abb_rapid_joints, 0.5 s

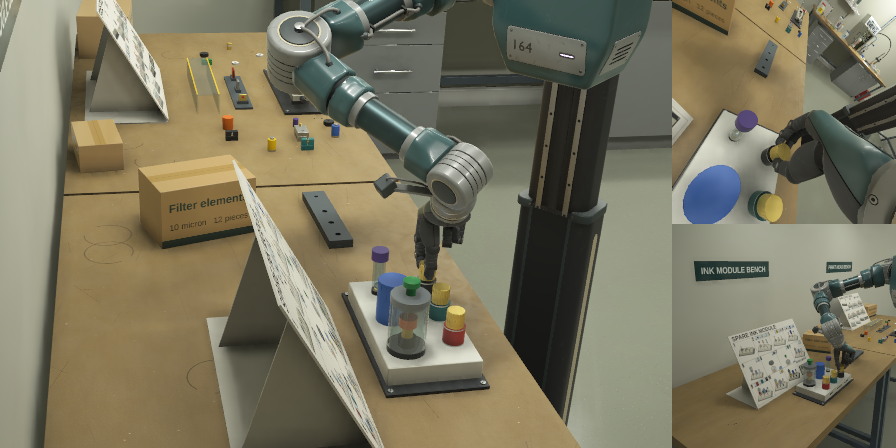R joints 73 18 -109 103 -85 95 49, 315 -32 87, 1 0 -100, -77 -64 -1, 17, tips 15 32 124, 24 64 125, 6 64 125, -9 41 57, -21 41 52. Torso joints 839. Base. Camera 1503 671 803, -72 -54 -43, -61 79 5
MoveAbsJ [72.6,18.3,-109.0,103.5,-85.1,95.2,49.1], vmax, fine, tool0;
g_MoveTo 17.3;
Set_thumb [14.9,31.5,124.1];
Set_index [24.1,63.6,125.0];
Set_middle [6.1,64.0,125.1];
Set_ring [-9.4,40.9,57.0];
Set_little [-21.4,40.9,51.7];
Set_torso [838.7];
Set_base [0.0,0.0,0.0];

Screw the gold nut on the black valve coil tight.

MoveAbsJ [65.0,38.1,-98.3,107.9,-78.7,69.1,91.5], vmax, fine, tool0;
g_MoveTo 2.7;
Set_thumb [16.9,43.5,120.1];
Set_index [23.1,56.6,123.0];
Set_middle [6.1,57.1,122.1];
Set_ring [-10.3,42.8,55.6];
Set_little [-21.4,41.9,50.8];
Set_base [-0.1,-0.2,0.0];
